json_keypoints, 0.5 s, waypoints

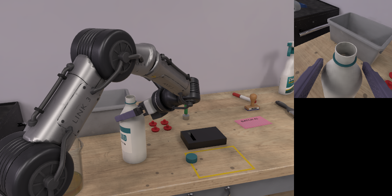R 465 -218 162, 68 57 -47, 65 -76 1, 80. Camera -249 -156 487, 92 -15 -36, -18 -98 -5
{"arm": {"points": [384.0, -285.5, 218.4, 432.7, -179.4, 161.4, 497.3, -255.7, 162.1]}}

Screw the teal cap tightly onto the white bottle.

{"arm": {"points": [325.9, -338.4, 316.5, 353.4, -256.9, 219.0, 434.7, -303.0, 254.7]}}
